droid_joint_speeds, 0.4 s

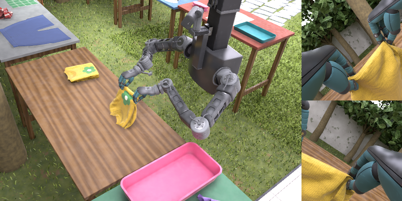R joints 31 61 -43 135 13 -63 61, 524 -192 183, 47 7 -88, 87 13 47, 1, tips 16 37 125, 22 53 127, 5 53 127, -13 47 121. L joints 62 29 -82 125 3 -78 75, 494 -49 179, 48 -17 -86, -81 29 -51, 2, tips 15 -35 125, 21 -52 126, 2 -51 127, -13 -47 122. Torso joints 292. Base. Camera 1093 1228 1335, -37 -68 -63, -90 44 6

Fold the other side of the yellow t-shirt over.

[0.49, -0.01, 0.17, -0.10, 0.99, -0.46, -0.41, 1.00, 0.000, 0.000, 0.000, 0.000, 0.000, 0.000, 0.000, 0.000, 0.000, 0.000, 0.000, 0.000, 0.29, -0.29, 0.32, -0.18, 0.82, -0.37, -0.29, 1.00, 0.000, 0.000, 0.000, 0.000, 0.000, 0.000, 0.000, 0.000, 0.000, 0.000, 0.000, 0.000, 0.001, 0.000, 0.000, 0.000]
